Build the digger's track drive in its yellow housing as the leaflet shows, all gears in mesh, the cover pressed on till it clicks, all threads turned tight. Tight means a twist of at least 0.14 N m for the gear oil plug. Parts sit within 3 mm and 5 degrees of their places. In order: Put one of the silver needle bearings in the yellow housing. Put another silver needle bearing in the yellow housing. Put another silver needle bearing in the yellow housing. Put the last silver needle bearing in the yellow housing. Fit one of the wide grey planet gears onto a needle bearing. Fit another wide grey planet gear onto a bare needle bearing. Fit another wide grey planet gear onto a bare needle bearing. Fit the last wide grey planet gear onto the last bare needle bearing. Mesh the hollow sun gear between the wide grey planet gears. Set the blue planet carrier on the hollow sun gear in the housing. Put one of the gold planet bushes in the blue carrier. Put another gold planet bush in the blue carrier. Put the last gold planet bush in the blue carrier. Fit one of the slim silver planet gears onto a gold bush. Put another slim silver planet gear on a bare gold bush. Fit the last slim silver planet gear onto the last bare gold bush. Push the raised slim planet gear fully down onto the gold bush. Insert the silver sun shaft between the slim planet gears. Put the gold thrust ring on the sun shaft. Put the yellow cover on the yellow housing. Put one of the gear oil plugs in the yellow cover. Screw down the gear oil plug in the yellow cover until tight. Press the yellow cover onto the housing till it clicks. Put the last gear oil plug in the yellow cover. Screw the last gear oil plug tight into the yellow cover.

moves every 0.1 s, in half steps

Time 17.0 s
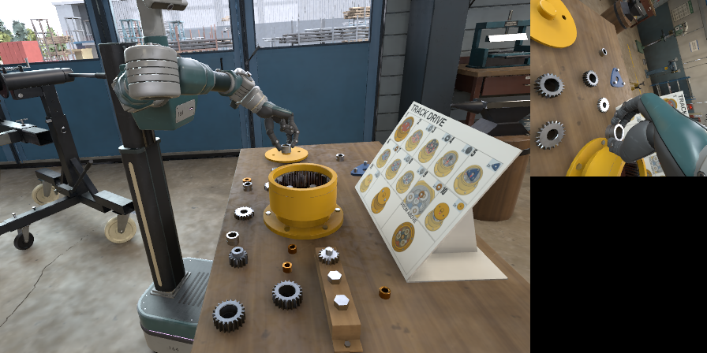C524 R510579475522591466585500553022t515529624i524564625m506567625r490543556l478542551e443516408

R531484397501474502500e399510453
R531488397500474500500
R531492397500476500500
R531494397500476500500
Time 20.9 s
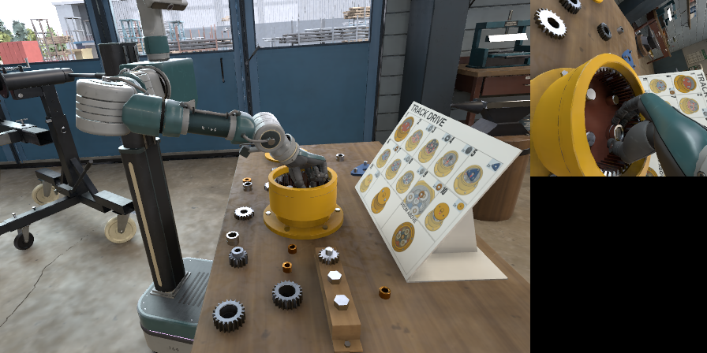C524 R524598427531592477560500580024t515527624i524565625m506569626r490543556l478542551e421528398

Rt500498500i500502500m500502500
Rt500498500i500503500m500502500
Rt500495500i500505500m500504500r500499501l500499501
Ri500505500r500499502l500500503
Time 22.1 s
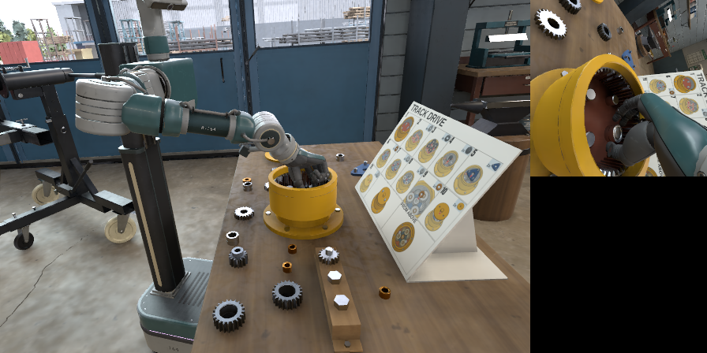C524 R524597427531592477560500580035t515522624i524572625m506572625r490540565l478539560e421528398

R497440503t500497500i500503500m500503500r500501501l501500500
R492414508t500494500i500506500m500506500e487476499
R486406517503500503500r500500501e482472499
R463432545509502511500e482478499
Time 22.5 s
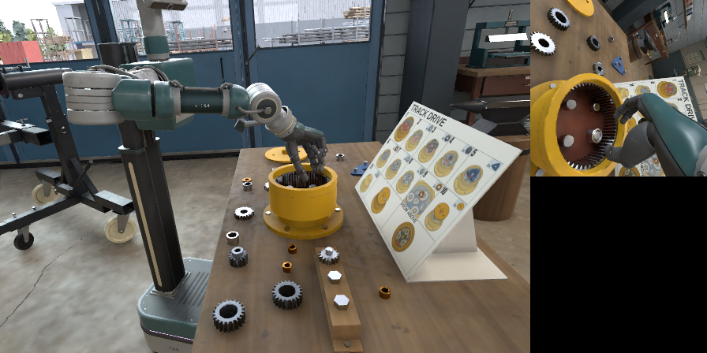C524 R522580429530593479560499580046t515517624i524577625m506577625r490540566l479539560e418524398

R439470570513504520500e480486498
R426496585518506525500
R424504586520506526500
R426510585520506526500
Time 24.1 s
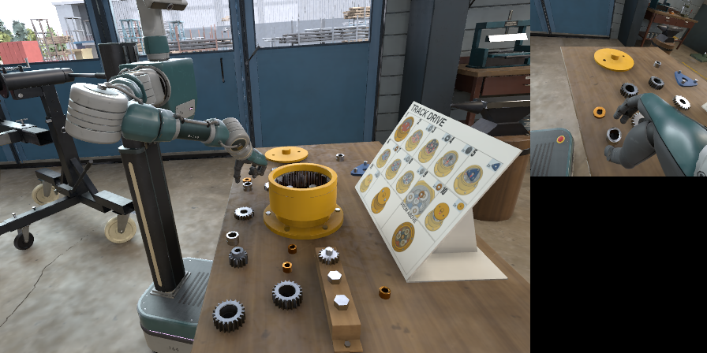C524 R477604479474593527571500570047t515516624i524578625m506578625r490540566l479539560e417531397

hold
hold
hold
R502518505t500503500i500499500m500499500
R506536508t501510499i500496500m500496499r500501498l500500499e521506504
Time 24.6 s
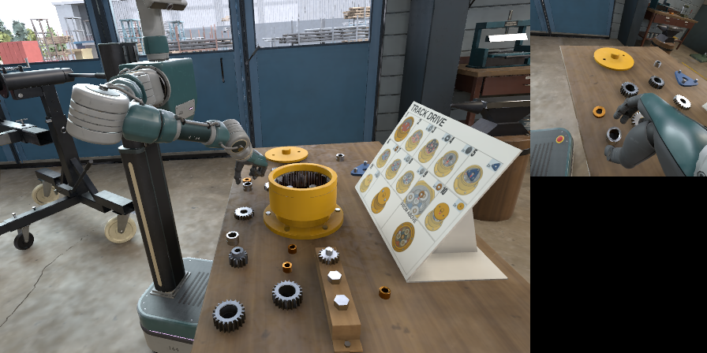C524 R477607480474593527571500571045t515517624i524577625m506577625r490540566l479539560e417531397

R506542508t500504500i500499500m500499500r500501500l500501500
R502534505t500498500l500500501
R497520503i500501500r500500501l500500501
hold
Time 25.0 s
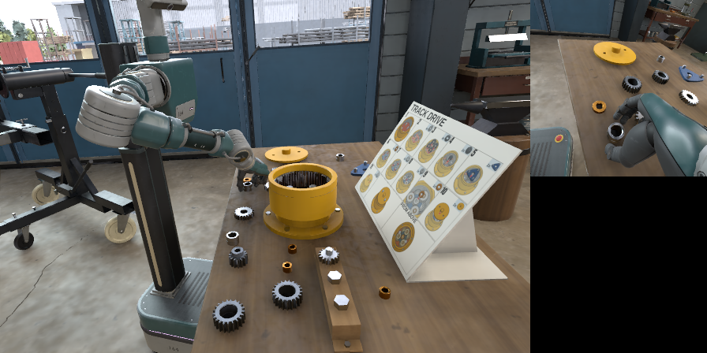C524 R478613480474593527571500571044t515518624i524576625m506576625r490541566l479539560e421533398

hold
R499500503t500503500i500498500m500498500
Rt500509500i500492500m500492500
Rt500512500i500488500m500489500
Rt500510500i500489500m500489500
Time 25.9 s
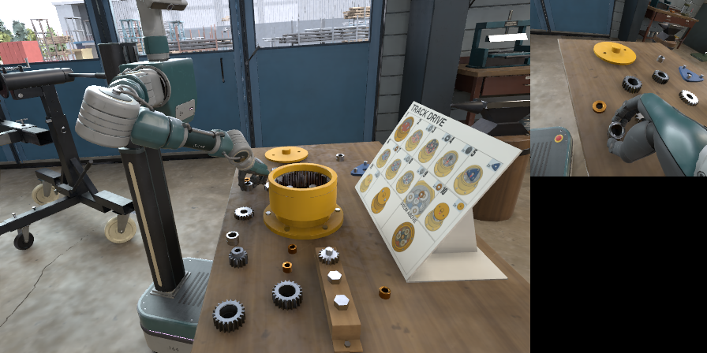C524 R478613480474593527571500571024t516529624i524567625m506568624r490541564l479539558e421533398

R499496503t501513497m500493498r500500497l501501497
R499474503t500511497
R503450497500502500500i499493498r500500497
R519430479r500500497l500500498
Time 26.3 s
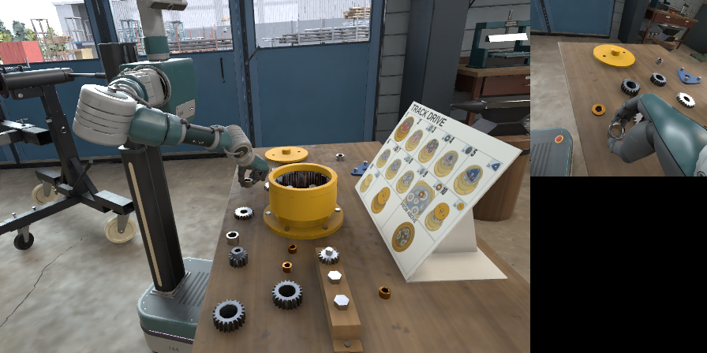C524 R479608480474593527571500570023t515529624i524566625m506567625r490540561l479540555e419532398

R534420459500504500500
R547418447500506500500t501514496r500501497l500500498e482476499
R549422442500506500500t501512497i499494499l500501498
R552426438500504500500
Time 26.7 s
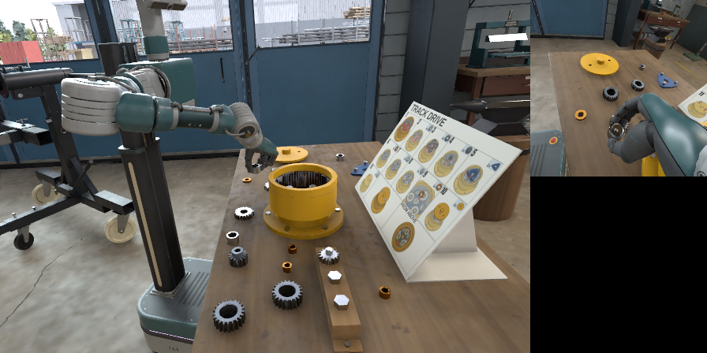C524 R488592469475593528574500567023t515528624i524566625m506567625r490541558l479540552e415527397

R551430436500506500500r499501499
R554434435500506500500
R557442431500506500500
R562456427500506500500r500501499l500501499e529486507
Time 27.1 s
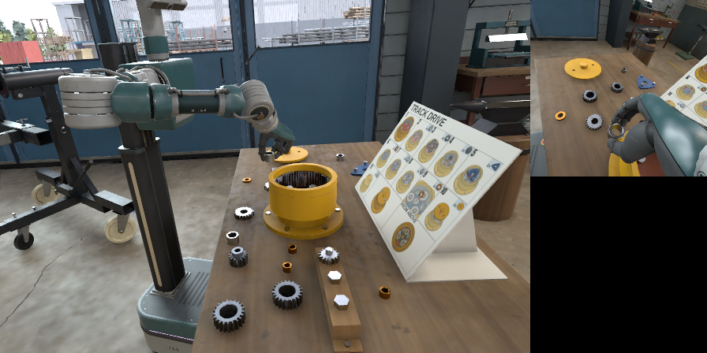C524 R499579455476593529577500564023t515528624i524566625m506567625r490542557l478541552e417525398

R562478427500506500500e536490508
R548524444500504500500e531506506
R529568467500504500500t502515496i499493498m500493498e526522504
R511578486t502517495i498492497m500492497
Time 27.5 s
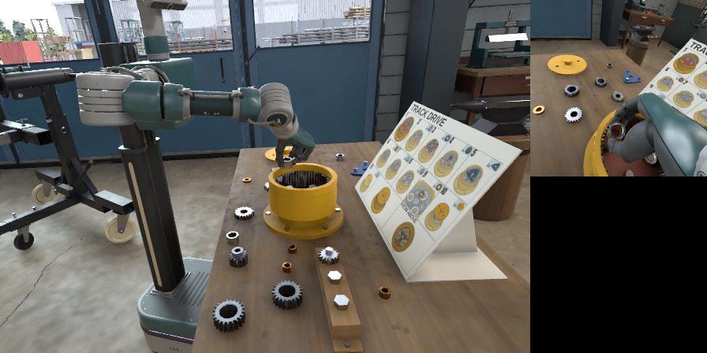C524 R510583442477592530579500562023t515528624i524566625m506567625r490543556l478542551e423526399

R503562497t502519494i498491497m500491497
R497534503
R497512503t501512497i499494499m500494498
hold
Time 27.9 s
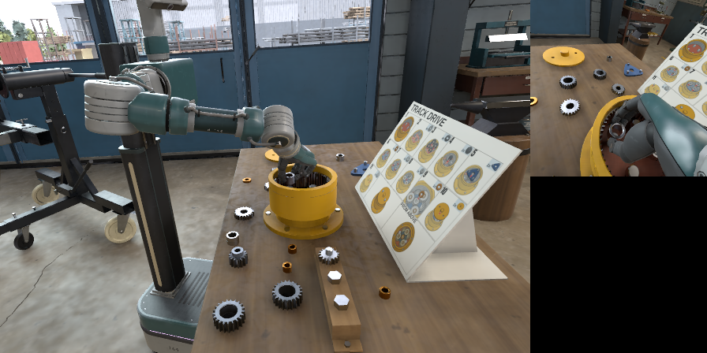C524 R510591442477593530579500561023t515529624i523566625m506567625r490543556l478542551e424529399

hold
R498506501497500499500
R499514498497500497500
R499516498
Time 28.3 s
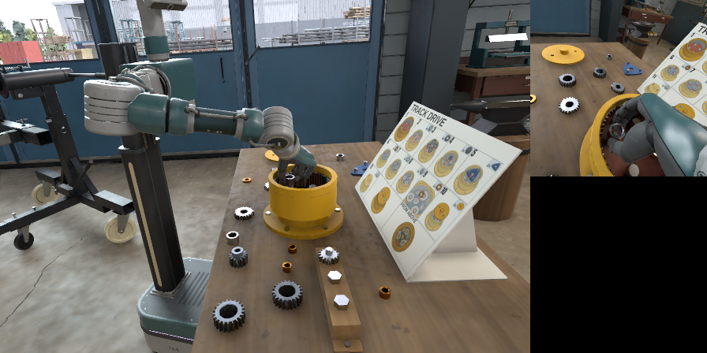C524 R510593441478593529579500561023t515528624i523566625m507567625r490543556l478542551e424529399

R498514501
R499514503
R499512503
R499508503
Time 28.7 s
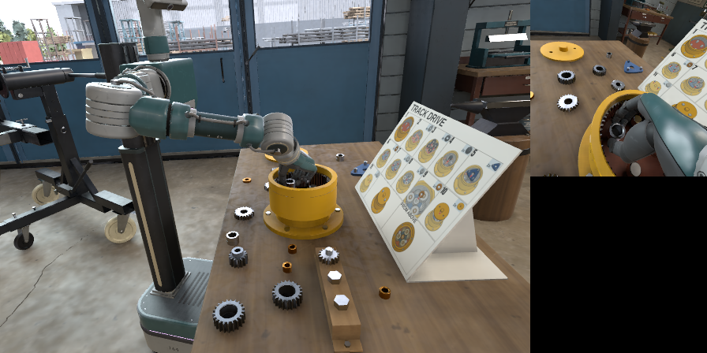C524 R510596441478593529579500561023t515528624i523566625m507567625r490543556l478542551e425530399

Rm499494498
hold
hold
hold
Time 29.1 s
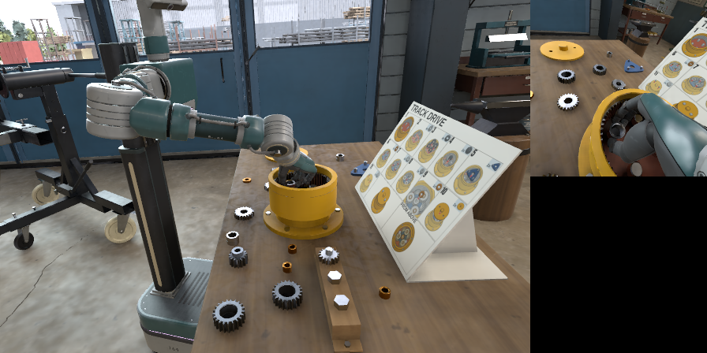C524 R510596441478593529579500561023t515529624i523566625m506567625r490543556l478542551e425531399

R498498501
hold
hold
R498508501t501515496i499492498m500492498
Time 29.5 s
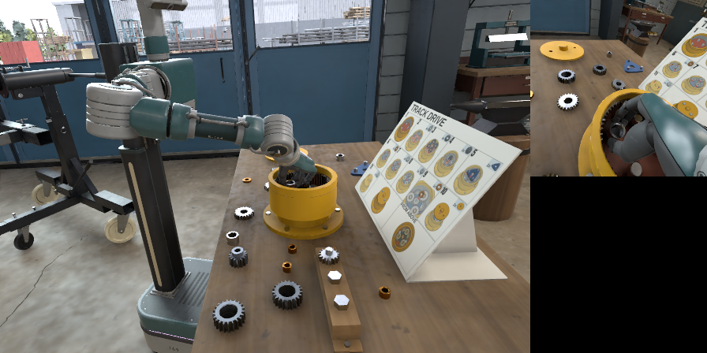C524 R510596441478593529579500561023t515529624i523567625m506567625r490543556l478542551e425531399

R498514501t501509498i500495499m500495499
R498512501t500503499i500498499m500498499
Rt500499500i499500500m500500499
Rt500498500i499501500m500501500
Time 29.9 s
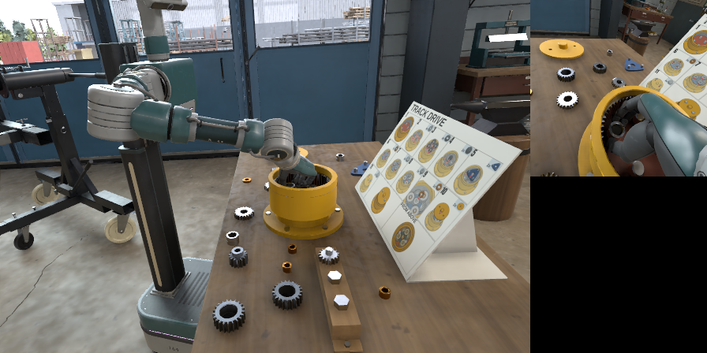C524 R510598441478593529579500561025t516528624i524568625m506568625r490543556l478542551e425531399

Rt500498500i500502500m500502500
Rt500497500i500502500m500502500
Rt500497500i500503500m500503500
hold
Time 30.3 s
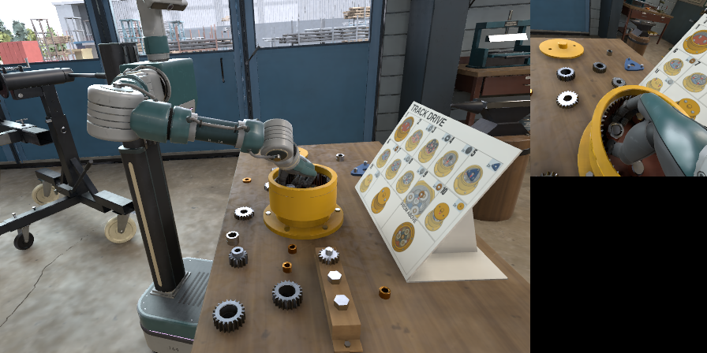C524 R510599441478593529579500561031t516525624i523571626m506571625r490543556l478542551e425531399

Ri500501500m500501500
Rt500498500r500500503l500498504
Rr500499504l500499503
Rt500498500r500498507l501498506
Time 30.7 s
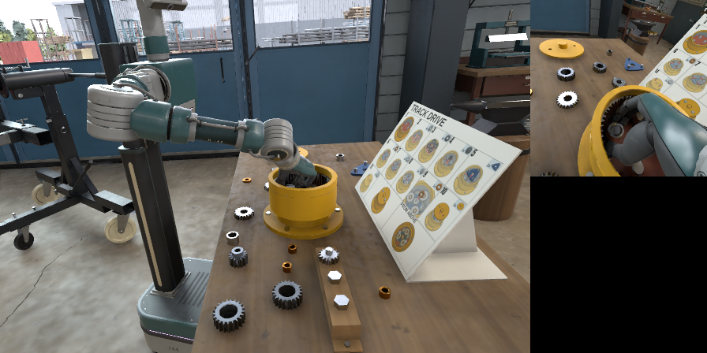C524 R510598441478593529579500561034t515523624i523572626m506572625r490542559l478541554e425531399

Rr500499504l500500503
Rr500501504l500500503
R499494503r500500502l500500502
R499474503r500500502
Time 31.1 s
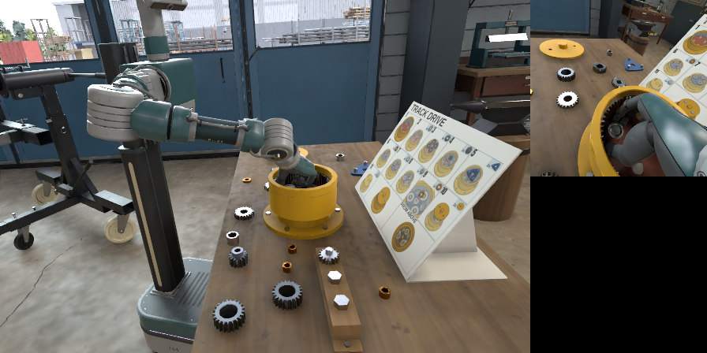C524 R510598441478593529579500561035t515522624i523572626m506572625r490541564l478540558e425531399

R499450503m501500500e496478500
R497426503497500499500r500499501l501500501
R495416504491500495500r500499501
R495424504484500489500
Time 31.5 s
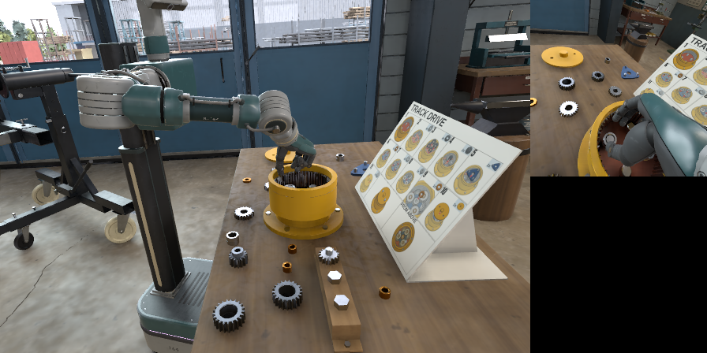C524 R510583441481595525579500561035t515522624i523572626m507572625r490540565l479540559e422526399

R493442505480500485500r500500501l500499501
R496468506486500489500
hold
hold
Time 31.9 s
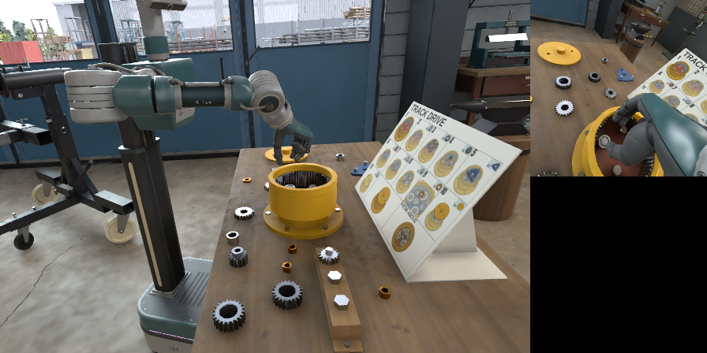C524 R510577441487598518579500561035t515522624i523572626m507572625r490540566l479539560e419523398

hold
hold
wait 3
B499500504
B497499515
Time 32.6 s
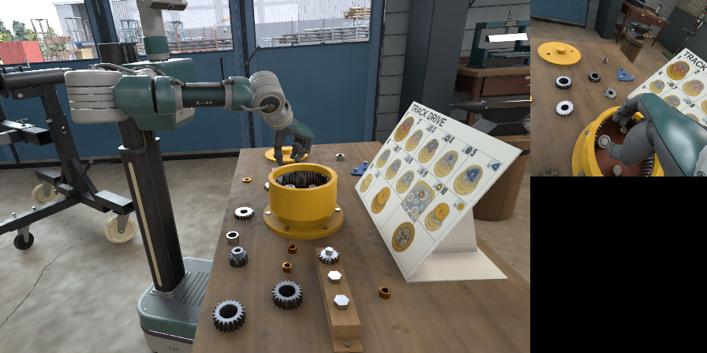C524 R510577441487598518579500561035t515522624i523572626m507572625r490540566l479539560e419523398

B494498532
B491497549
B488497561
B487496569
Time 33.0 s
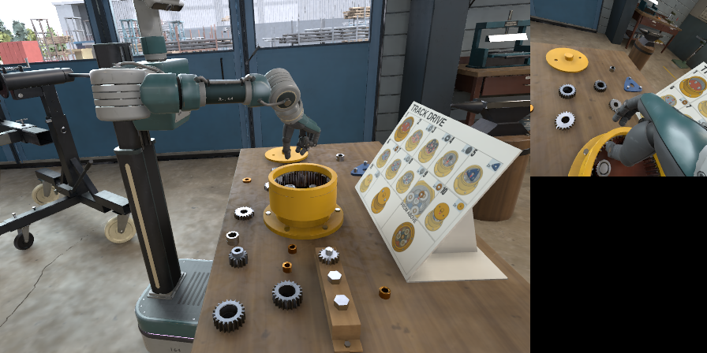C524 R516577455485598516571500571035t515522624i523572626m507572625r490540566l479539560e431523402

B486496572
B487495570
B488496564
B490497553
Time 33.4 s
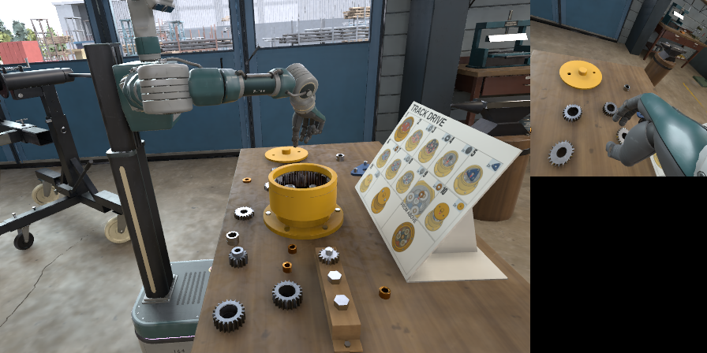C524 R522577480482598512555500583035t515522624i523572626m507572625r490540566l479539560e450523410

B492498539
B496499522
hold
hold
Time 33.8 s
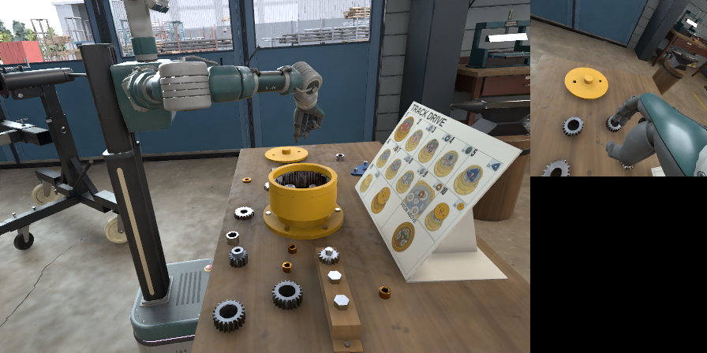C524 R523577490481598511548500588035t515522624i523572626m507572625r490540566l479539560e456523414

hold
hold
hold
R512504519500512500500t500494501i500505500m500505501
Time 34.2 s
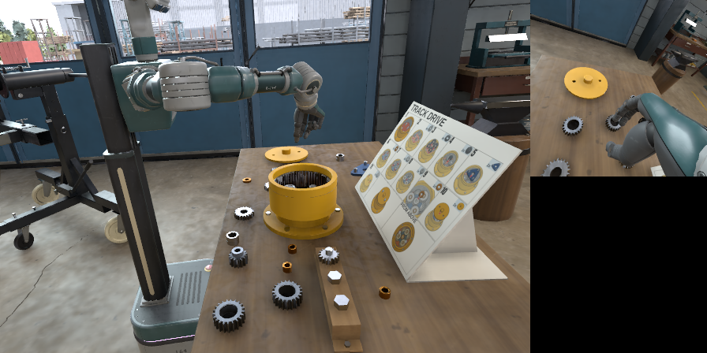C524 R523577490481598511549500587035t515522624i523572626m507572625r490540566l479539560e456523414

R530512535501524502500t500493500i500506499m500506500
R540516546502534504500t500494500i500505500
R541516548502538504500
R538516547502538504500
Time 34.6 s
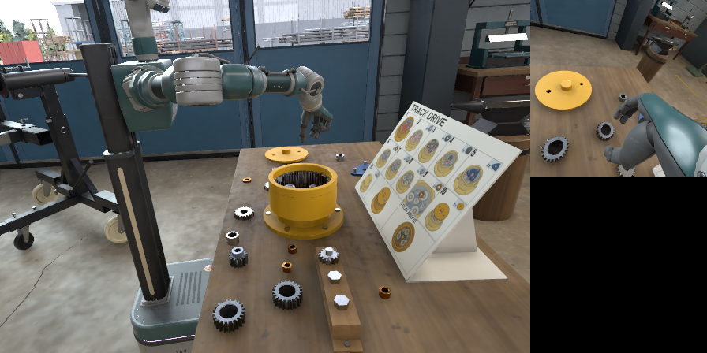C524 R532581499482597517568500573047t515516624i523578626m507578625r490540566l479539560e462522419

R537516545503538501500e531482530
R536516543503540501500e530476533
R536514541503540501500
R533516540503540501500
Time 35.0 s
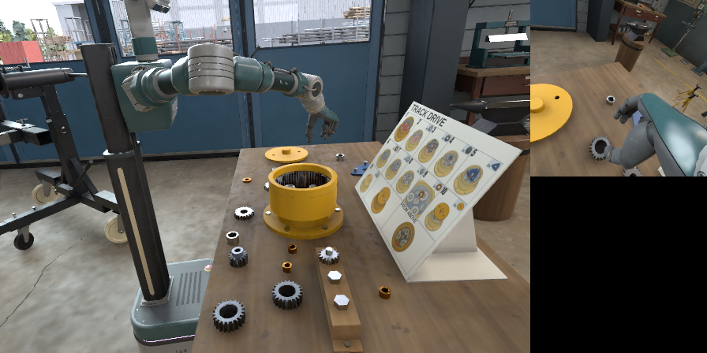C524 R540584508485596524586500551047t515515624i523578626m507578625r490540566l479539560e468517426

R534516538503540501500e529484537
R532518538503540501500e533494540
R532518538502540499500e530496539
R532518538504540498500e533498545
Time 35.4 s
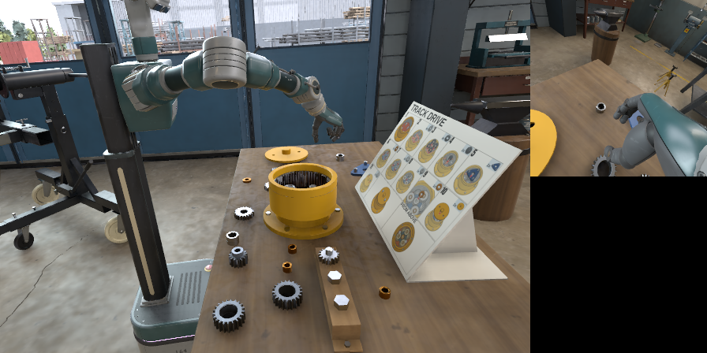C524 R547588516492595529597500526047t515515624i523578626m507578625r490540566l479539560e475515434

R532518538504540500500e532496549
R533518540504540500500e533504551
R533520540504540498500
R531522541504540498500
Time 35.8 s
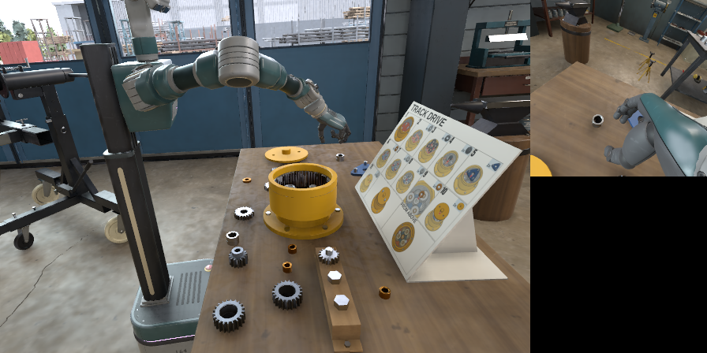C524 R554593524500594533600500498047t515515624i523578626m507578625r490540566l479539560e482516444

R531524541505540498500
R531530541504540498500
R530536539504538498500
R526540534504534498500
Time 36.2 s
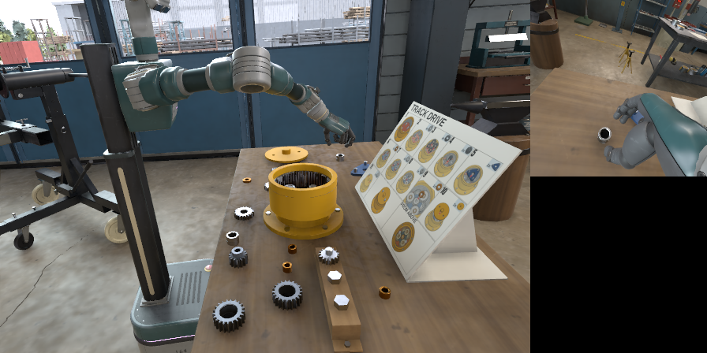C524 R561600532510593535596501471047t515515624i523578626m507578625r490540566l479539560e488521457

R518542525503530497500
R508526514501518497500
hold
R498498501
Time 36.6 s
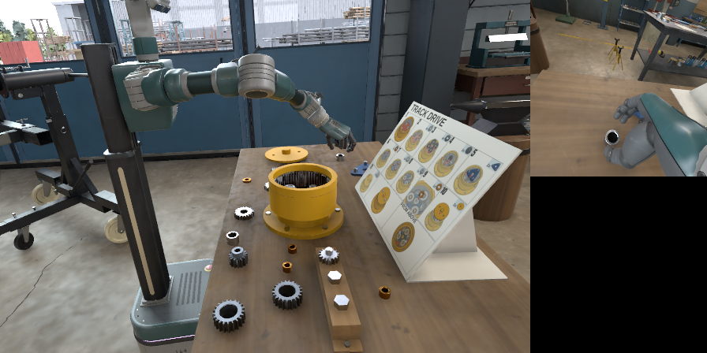C524 R564604535514593535592500461047t515515624i523578626m507578625r490540566l479539560e491526463

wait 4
R498498501
hold
hold
R499518503t500503500i500498500m500499500e501506508
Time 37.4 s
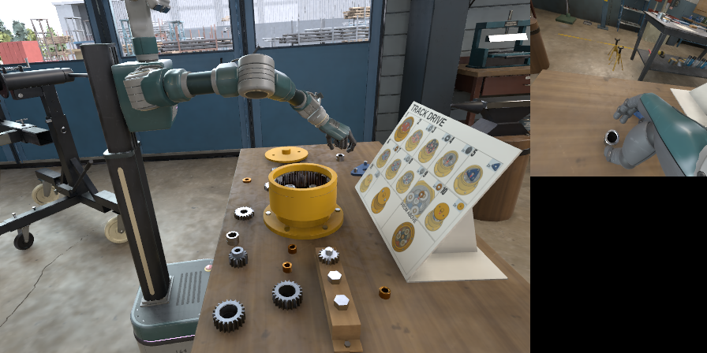C524 R564605535514593535592500461047t515515624i523578626m507578625r490540566l479539560e491526463

R498536505t500510499i500495499m499496499r500500498l500500498
R498542505t500504500i500498500m500498500r500500499l501500500
R499532503t500499500i500501500r500500501
R496520502m500501501r500500501l500500501
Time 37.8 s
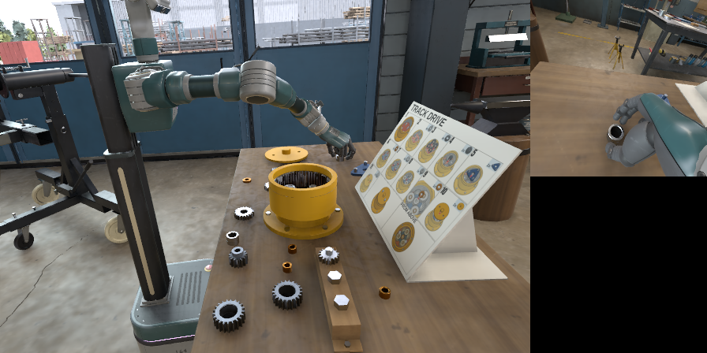C524 R564612535514593535592500462041t515519624i523576625m507576625r490540566l479539559e491530465

Ri500501500
hold
Rt500502500i500497500m500497500
Rt500508500i500492500m500491500
Rt500511500i500488500m500488500
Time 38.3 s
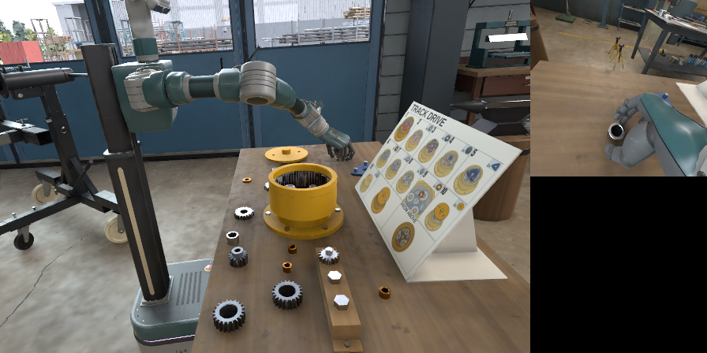C524 R564613535514593535592500462038t515520624i524573625m506573626r490540566l478539560e491531465

Rt500508501i500492500m500496500
Rt500504499i500498499m500498499l501500499
Rt501512497i499496498m500494497r500500497l501501498
Rt502519494i499492497m500490496l501500497
